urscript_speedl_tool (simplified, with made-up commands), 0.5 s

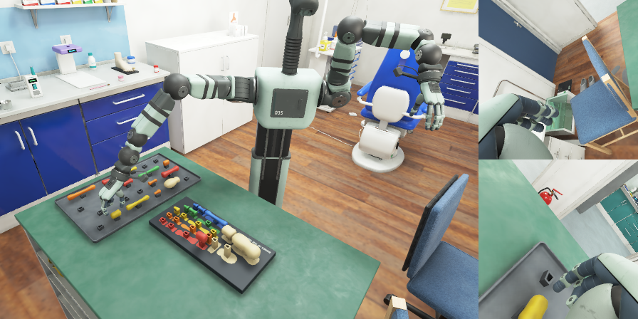R -412 740 791, 0 100 0, -64 0 -77, 29, tips 12 11 105, 13 68 105, 6 37 62, -8 34 55. L 595 367 852, 0 100 0, -5 0 100, 81, tips 13 10 103, 18 -89 104, 3 -89 105, -11 -90 102. Base. Camera 796, 3 54 84, 100 -5 0

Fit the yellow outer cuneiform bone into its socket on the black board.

right: speedl(in_tool([0.000, -0.001, 0.040, 0.00, 0.00, 0.00]), a=5)
right: rq_move(164)
right: set_thumb([0.000, 0.000, 0.000])
right: set_index([0.000, 0.000, 0.000])
right: set_middle([0.000, 0.000, 0.000])
right: set_ring([0.000, 0.000, 0.000])
left: speedl(in_tool([0.000, 0.000, 0.000, 0.00, 0.00, 0.00]), a=5)
left: rq_move(0)
left: set_thumb([0.000, 0.000, 0.000])
left: set_index([0.000, 0.000, 0.000])
left: set_middle([0.000, 0.000, 0.000])
left: set_ring([0.000, 0.000, 0.000])
set_base([0.000, 0.000, 0.000])
